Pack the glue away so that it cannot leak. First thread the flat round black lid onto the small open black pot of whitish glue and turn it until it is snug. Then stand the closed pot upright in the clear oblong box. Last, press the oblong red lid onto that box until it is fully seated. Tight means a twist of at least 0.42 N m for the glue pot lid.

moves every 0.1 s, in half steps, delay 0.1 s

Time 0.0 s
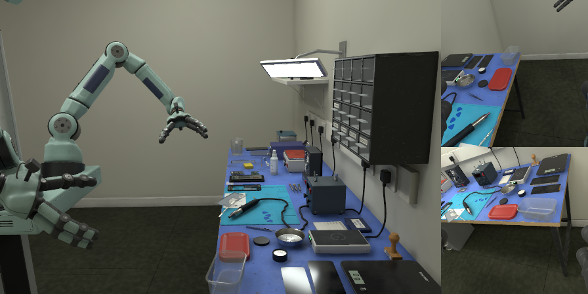C512 R419574439578545543525541412152t500408677i515590678m485590678e335470450 L458565608521536409402511482152t500592677i515409678m485409678e381478662

hold
R509502505498500500500t500504500i500497500m500497500
R520508515496500503500t500507500i500493500m500493500
R541516531495498505500t500510500i500490500m500490500
R561522546491498505500t500510500i500490500m500490500
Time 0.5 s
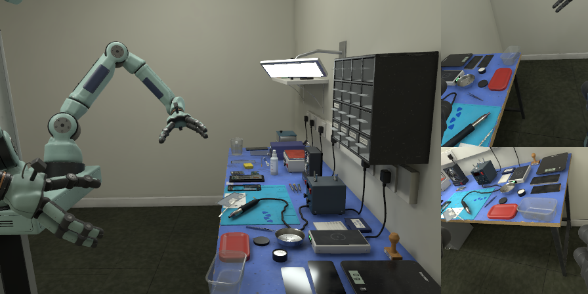C512 R422575441578547543525540412148t500414677i515585679m485585679e335470450 L458565608521536409402511482152t500592677i515409678m485409678e381478662

R574528554489498508500t500509500i500490500m500490500
R577530558487498508500t500507500i500490500m500490500
R577528558487498508500t500506499i500490499m500490499
R577528558487498508500t500506499i500490499m500490499
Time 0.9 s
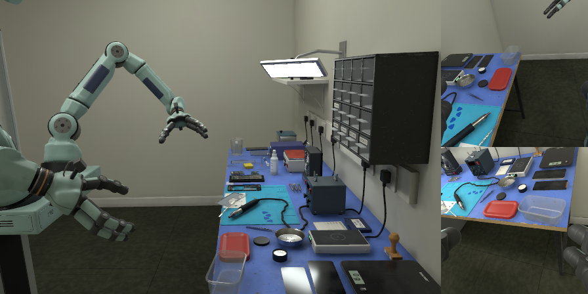C512 R437581452574553541525534409124t500425677i515572679m485572679e341470450 L458565608521536409402511482152t500592677i515409678m485409678e381478662

R579528558487498508500t500506500i500489500m500489500
R578528556487498508500t500507500i500489500m500489500
R578528556487498508500t500508500i500489500m500489500
R577530558487498508500t500509500i500489500m500489500
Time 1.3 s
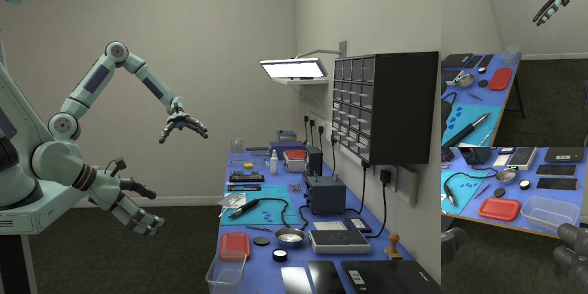C512 R452587464570561537525527407103t500433677i515559678m485559678e351473450 L458565608521536409402511482152t500592677i515409678m485409678e381478662

R577528558487498508500t500509500i500488500m500488500
R577528558487498508500t500509500i500489500m500489500
R579528558487498508500t500509500i500495500m500495500
R579528558487500508500t500509500i500497500m500497500
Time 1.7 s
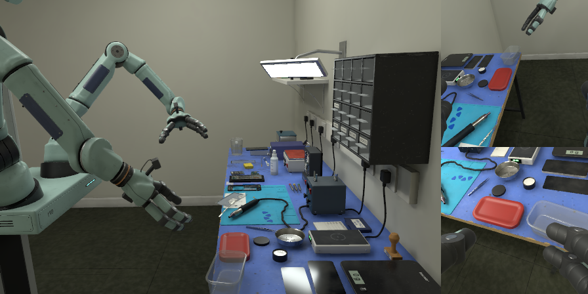C512 R468594477566568533526521406079t500443677i515546678m485546678e364478452 L458565608521536409402511482152t500592677i515409678m485409678e381478662

R576528554487500508500t500509500
R574526552487498508500t500505500
R569524549489498506500t500505500i500499500m500499500
R565520544491498505500i500496500m500496500e567514563
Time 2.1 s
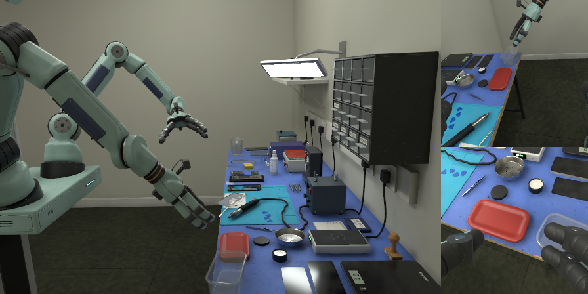C512 R483600488561574527526514404069t500452677i515544678m485544678e379483457 L458565608521536409402511482152t500592677i515409678m485409678e381478662

R558518541491498505500t500501500i500499500m500499500e564508582
R560518542489498506500t500501500e564508596
R561522546489500506500e562516600
R563524546489500506500e560524603
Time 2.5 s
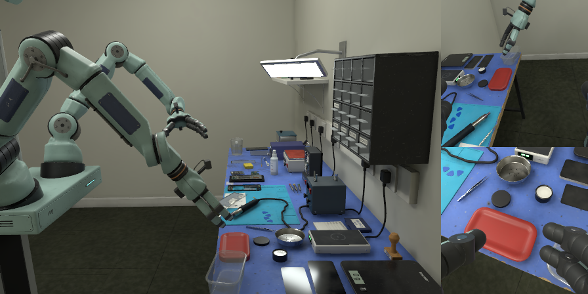C512 R495605497558578523528508404065t500455677i515543678m485543678e392486473 L458565608521536409402511482152t500592677i515409678m485409678e381478662

R569528549489498508500e562534613
R574532554487498508500e562548627
R574534556485498508500e556560632
R572536555483498508500e551572618
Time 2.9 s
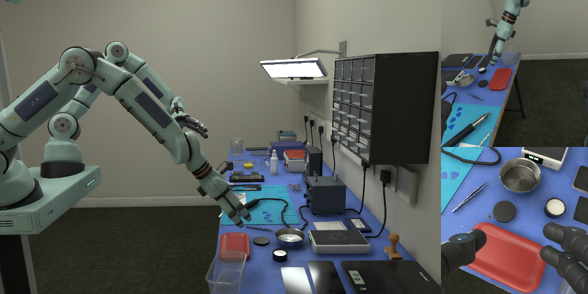C512 R510611508553583518529502404065t500455677i515543678m485543678e405493497 L458565608521536409402511482152t500592677i515409678m485409678e381478662

R570540551481498511500e546582599
R563548548481496511500e545594581
R550544538483498510500e533586562
R532534526487498508500
